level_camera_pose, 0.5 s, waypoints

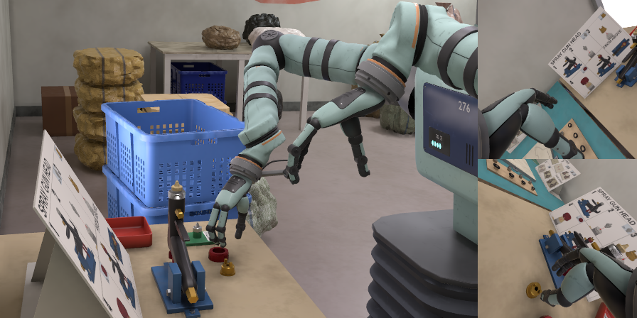R 1 475 1152, 0 100 0, -67 0 -74, 36, tips 13 15 105, 20 64 106, 5 64 105. L 126 239 813, 0 100 0, 96 0 27, 81, tips 13 10 103, 18 -89 104, 3 -90 105. Base. Camera 1350, 1 27 96, 100 -4 0
R500619538500600500433500426036t500500500i500500500m500500500 L531560453500600500596500527081t500500500i500500500m500500500 B500500500

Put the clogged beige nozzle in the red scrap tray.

R493588536500600500422500438036
